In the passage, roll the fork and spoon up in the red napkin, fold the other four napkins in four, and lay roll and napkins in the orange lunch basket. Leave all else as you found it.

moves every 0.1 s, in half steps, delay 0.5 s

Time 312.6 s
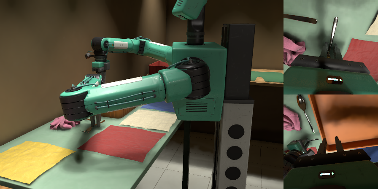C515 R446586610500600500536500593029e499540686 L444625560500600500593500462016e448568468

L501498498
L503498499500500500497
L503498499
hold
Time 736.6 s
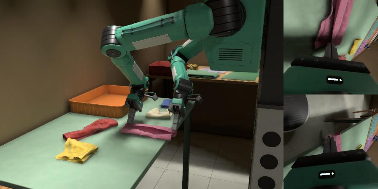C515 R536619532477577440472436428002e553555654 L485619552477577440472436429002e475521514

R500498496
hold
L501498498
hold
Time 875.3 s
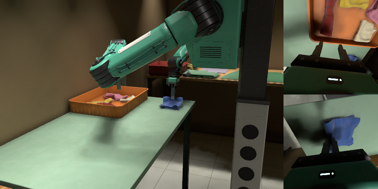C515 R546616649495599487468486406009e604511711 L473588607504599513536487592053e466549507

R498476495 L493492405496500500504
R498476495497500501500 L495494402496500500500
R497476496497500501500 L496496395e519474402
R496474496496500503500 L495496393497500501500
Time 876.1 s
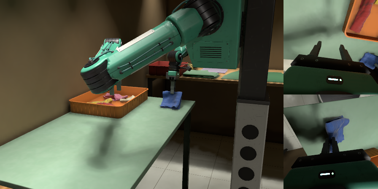C515 R545607647493598479468478408009e611508711 L469585563502600505537495593063e467545469

R495476497497502501500 L497496407497500501500
R497480496497500501500 L497496416
R496482498 L498498423497500501500
R496484498 L498496437
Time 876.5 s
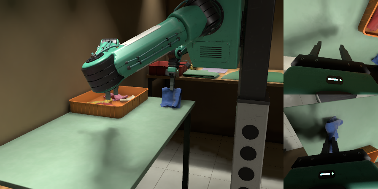C515 R544601647492597477468476408009e614506710 L467584540500600503537497593063e473538447

R498486499497500501500 L499496453
L500498473
hold
L501500498
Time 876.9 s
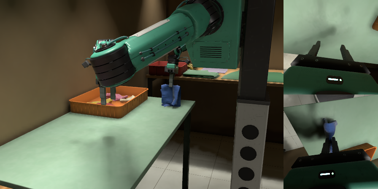C515 R543597647491597475468474409009e615505710 L466583520500600502537499593070e483529429

hold
R501498498
hold
hold
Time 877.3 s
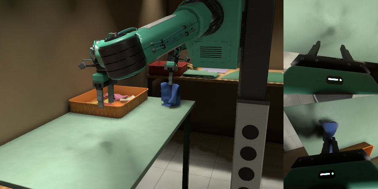C515 R542594646491596474468472409009e617504710 L465583510500600501537499593070e490523421

L502500501
hold
hold
L503498499
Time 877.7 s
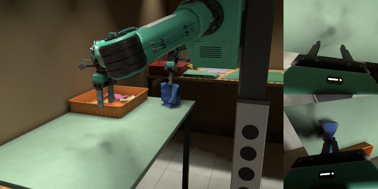C515 R542594646491596474468472409009e616504710 L465583510500600501537500593070e490523420

hold
R498494499
R484472497497500501500
R467446495495502502500
R453430495492502503500
R445426493492502503500e470482507
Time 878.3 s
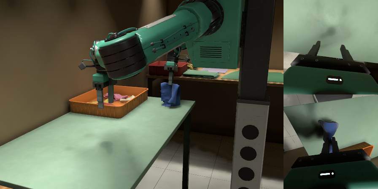C515 R542594646491596474468472409009e616504710 L465583510500600501537500593070e490524421

R443440490492502503500
R439458488492500503500
R436476486492500503500
R430484483491502505500
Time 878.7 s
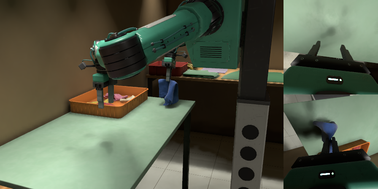C515 R538588646490596472468471410009e616504710 L465583510500600500537500593070e490523421

R427490477491502505500
R421490474491502505500
R419490474492502503500
R418492471491502505500e418498491
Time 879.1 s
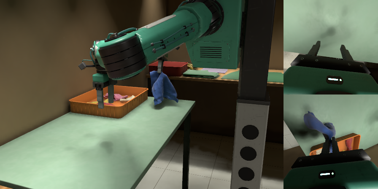C515 R524575644488593466468464413009e608501711 L465583510500600500537500593070e490524421

R421494470491500505500
R421494470491500505500
R421496470491500505500
R420500467488500505500
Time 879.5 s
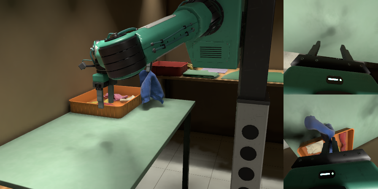C515 R507573640485591460467458416009e592501712 L465583510500600500537500593070e490524421

R418506464488502505500
R420510463488502505500
R435516465488500507500
R450526471488500505500
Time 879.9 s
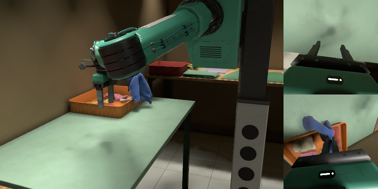C515 R491572635483588455468452418009e575502709 L465583510500600501537500593070e490523421

R469548478491500505500
R483564485493500505500e476542481
R495546493e489526490
hold
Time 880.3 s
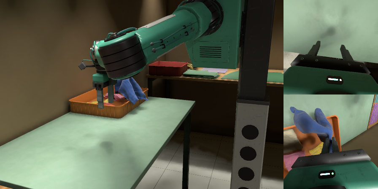C515 R471574626480583447470444423009e560506704 L465583510500600501537500593070e490523421

hold
hold
hold
hold
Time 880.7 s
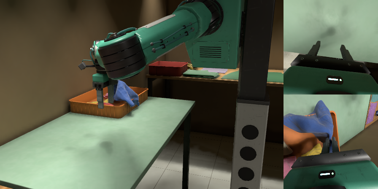C515 R465585622478578442472438427009e553514700 L465583510500600501537500593070e490523421

R501500503
R503500504
R504498502
hold
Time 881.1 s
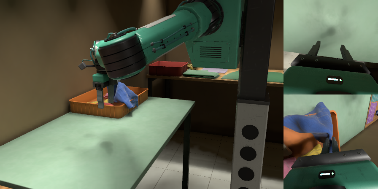C515 R465586622477578442472438427009e553515700 L465583510500600501537499593070e490523420

hold
hold
R508474502506500496500
R516450503514500494500
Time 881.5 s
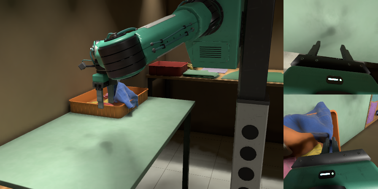C515 R464586622477578442472438427009e553515700 L465583510500600501537499593070e490523421

R521436502520500492500
R525432499522500491500
R526430497525500490500
R528432494525500490500
R533434487525500490500e477434484
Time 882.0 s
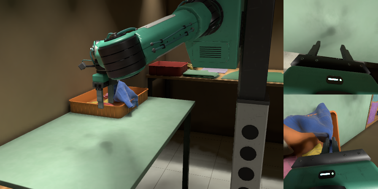C515 R465584623478579443471439426009e553514700 L465583510500600501537500593070e490523421

R536438482525500490500e476434481 Le496498504
R537452478522500491500
R541470476520500492500
R549488468517498493500
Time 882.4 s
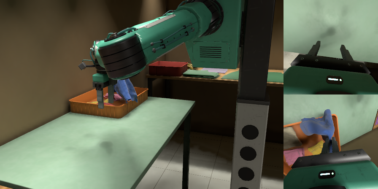C515 R470570623483589457467454417009e551501701 L465583510500600501537500593070e490523421

R553494459514498494500
R560500451512500495500
R563498449511500496500e469476472
R563498449511500496500
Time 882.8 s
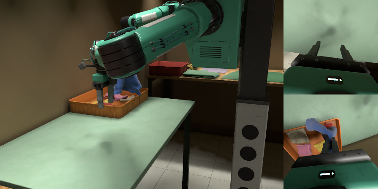C515 R477557619490596476464474410009e547487698 L465583510500600501537499593070e490523421

R560498451509500495500
R549500459506500496500
R537500469505500498500
R523498485
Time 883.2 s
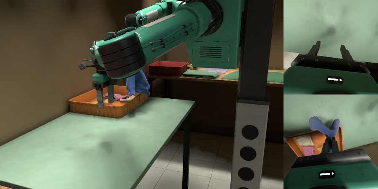C515 R489556609495599486464485408009e542482693 L465583510500600501537499593070e490523421

hold
R504498502
hold
hold
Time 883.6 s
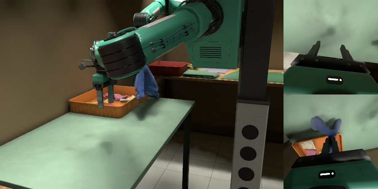C515 R500556600497600492463492407009e535478687 L465583510500600501537499593070e490523421

hold
hold
hold
hold
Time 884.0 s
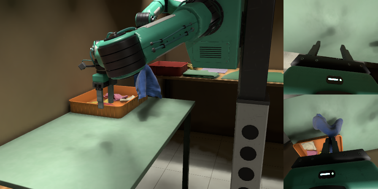C515 R502556598497600493463493407009e534477686 L465583510500600501537499593070e490523421

hold
hold
hold
hold
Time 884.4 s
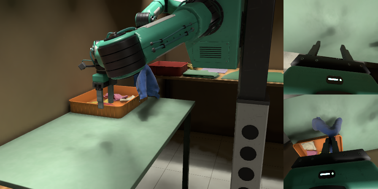C515 R501556598497600493463493407009e534477686 L465583510500600501537499593070e490523421

hold
hold
hold
hold
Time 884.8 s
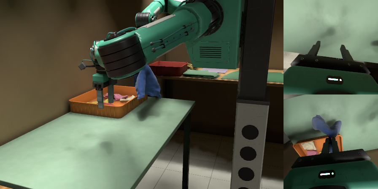C515 R501556598497600493463493407009e534477686 L465583510500600501537499593070e490523421

hold
hold
hold
hold
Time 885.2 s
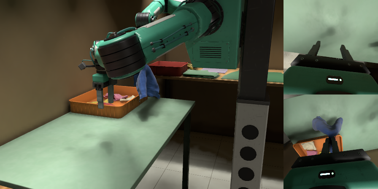C515 R501556598497600493463493407009e534477686 L465583510500600501537499593070e490523421

B496502500
B486509500
B474518500
B465524501
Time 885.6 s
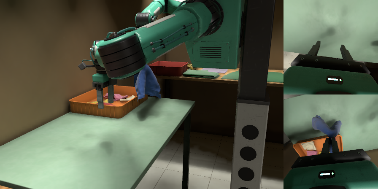C515 R501556598497600493463493407009e534477686 L465583510500600501537499593070e490523421

B462525501
B468522501
B481514500
R492506512499500497500
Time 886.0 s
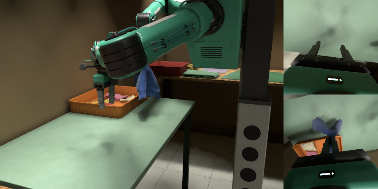C515 R503557596498600493463492407009e535477684 L467583508500600500537500593070e491523418

hold
R497502510
hold
hold
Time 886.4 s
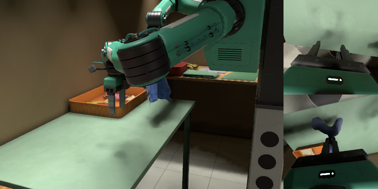C515 R515555578497600494464493407009e545477669 L479583490499600501537499593070e502523403

hold
hold
hold
hold
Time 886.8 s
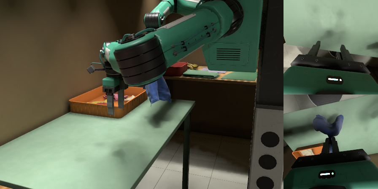C515 R513557581498600493463493407009e546477667 L477583493500600500537500593070e502523402

hold
hold
R504498491502490501500 L503498495500508500500
R503500484502480501500 L500500491500516500500
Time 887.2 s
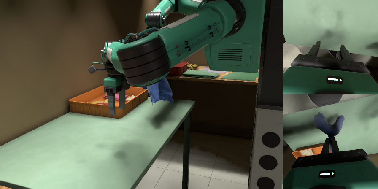C515 R514556579498600493464493407009e546477667 L478583491500600501537499593070e503523402

R503500481502476501500 L497502487500520500500
R503500479504474502500 L498502486500522500500
R505500476504470502500 L498500486499522502500
R504498473504468502500 L497500483499524502500
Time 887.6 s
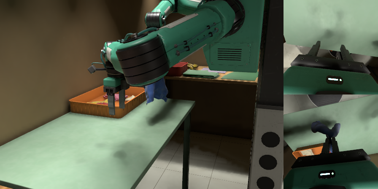C515 R514556579498600493464493407009e546477667 L478583491500600501537499593070e503523402

R504498473503468499500 L497500483500526500500
R504500473503468499500 L497500483500528500500
R504500473502466501500 L497500483499528502500
R504500473504464502500 L497502483499528502500
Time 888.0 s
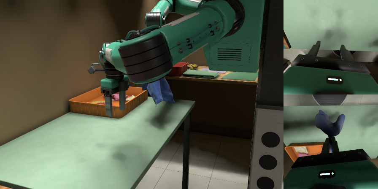C515 R514557575498600495482495402009e542477663 L477584488500600501551499586070e504521400

R505500471504464502500e476496468 L499502484498528499500
R503500470503464499500e477494469 L499500484498526499500
R504498473501466498500e480502472 L498500486500524500500
R505500476500466500500e483506476 L499500488500524500500
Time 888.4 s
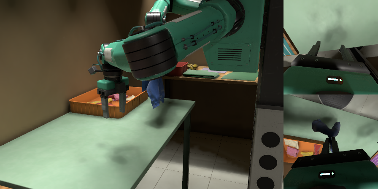C515 R514557569499600497504497400009e536477657 L476584485500600501565500576070e507519398

R504500478500466500500 L500500491500522500500
R504500478500468500500 L502500492499520502500
R507500477499468502500 L502500492499518502500
R507500477499468502500 L502500492500518500500
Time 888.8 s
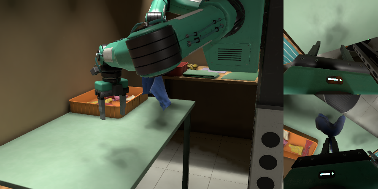C515 R514557563500600499530500405009e531476651 L475585481500600500579500561070e509517396

R506500479500468500500 L502500492500518500500
R505500480500468500500 L504500493500516500500
R505502480500468500500 L504500493500516500500
R505502480500470500500 L504500493500516500500
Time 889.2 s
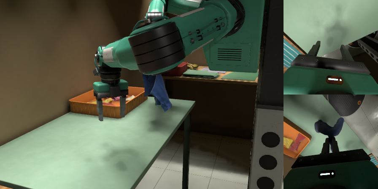C515 R515557558500600500553500415009e528477646 L475585478500600500589500547070e510515394

R506502479500470500500 L504500493500516500500
R506500479499468502500 L504500493499516502500
R507500481499468502500 L504500493499514502500
R507502481500468500500 L505500494500514500500
